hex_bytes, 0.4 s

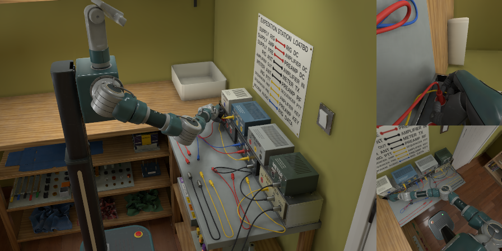R 174 995 1728, 70 66 27, -32 -5 95, 9, tips 19 30 107, 18 64 108, 6 42 72, -10 40 64, -21 39 58. Base. Camera 1031, -1 51 86, 100 1 0

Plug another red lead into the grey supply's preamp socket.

80B7F16B182E870825E2E7FD8157FE8067E97FF80080080080180282B8017FA8117FF800804
